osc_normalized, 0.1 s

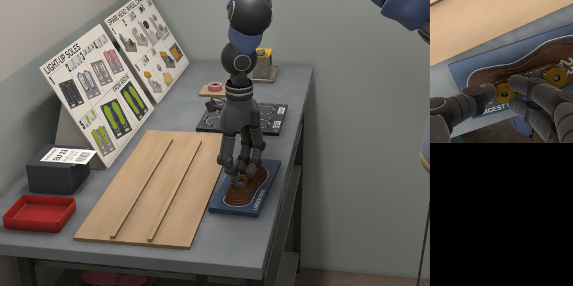R 607 -129 76, 1 0 -100, -72 -69 -1, 15, tips 0 -18 177, 15 18 178, -15 20 178. Camera 870 1295 789, -13 -90 -41, -99 16 -3

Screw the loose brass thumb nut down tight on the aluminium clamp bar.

[-0.002, -0.007, 0.001, 0.001, -0.005, -0.299, 1.00, 0.000, 0.000, 0.000, 0.000, 0.000, 0.000, 0.000, 0.000, 0.000]
